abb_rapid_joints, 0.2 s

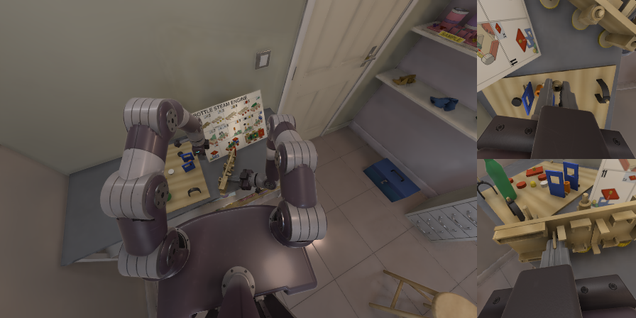R joints 8 65 30 111 -63 -75 -26, 360 -39 65, 40 81 -42, 89 -45 0, 4. L joints -15 37 22 87 -1 34 -82, 475 81 147, -1 1 -100, -99 12 1, 16. Torso joints 796. Base. Camera 10 -14 836, 51 -10 -85, -19 -98 0
T_ROB_R: MoveAbsJ [8.3,65.0,30.0,111.5,-62.8,-75.5,-25.9], vmax, fine, tool0;
T_ROB_R: g_MoveTo 3.9;
T_ROB_L: MoveAbsJ [-14.8,36.8,22.3,87.0,-1.0,34.4,-81.6], vmax, fine, tool0;
T_ROB_L: g_MoveTo 15.6;
Set_torso [795.5];
Set_base [0.0,0.0,0.0];

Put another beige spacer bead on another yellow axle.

T_ROB_R: MoveAbsJ [8.4,65.0,30.0,111.5,-62.9,-75.6,-26.0], vmax, fine, tool0;
T_ROB_R: g_MoveTo 0.0;
T_ROB_L: MoveAbsJ [-21.0,40.0,19.8,81.9,-0.2,38.3,-83.5], vmax, fine, tool0;
T_ROB_L: g_MoveTo 0.0;
Set_base [0.0,-0.1,0.0];
